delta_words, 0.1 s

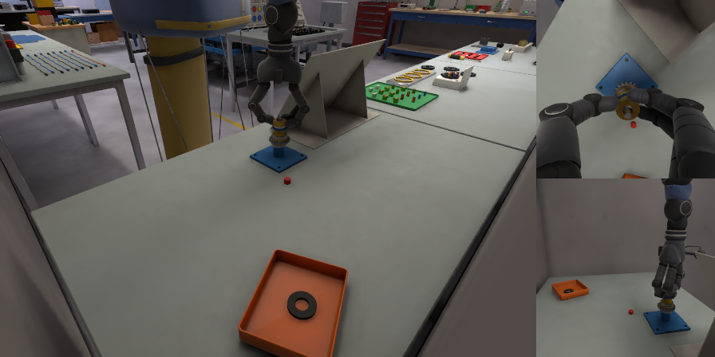R 29 321 756, 0 100 0, 100 0 -8, 18, tips 0 -21 158, 15 11 157, -15 28 162. Base. Camera 425, 0 55 83, 100 0 0

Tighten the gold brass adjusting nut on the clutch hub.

R up 1 near 6 tipaway 1 cw 5 close 15t500516491i500494496m500477491
